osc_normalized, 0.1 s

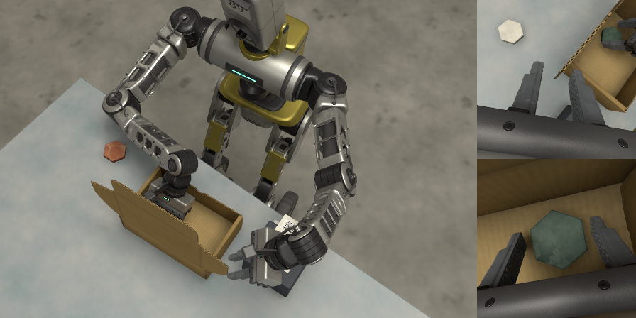R 549 3 29, 54 -2 -84, -5 -100 0, 72. L 609 252 242, 30 -57 -77, -89 -45 -1, 30. Base. Camera 937 395 1403, -43 -20 -88, -49 87 4

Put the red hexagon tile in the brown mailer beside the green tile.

[-0.013, -0.015, 0.136, 0.013, -0.014, 0.027, -0.31, 0.000, 0.000, 0.000, 0.000, 0.000, 0.000, 0.45, 0.000, 0.000, 0.000]
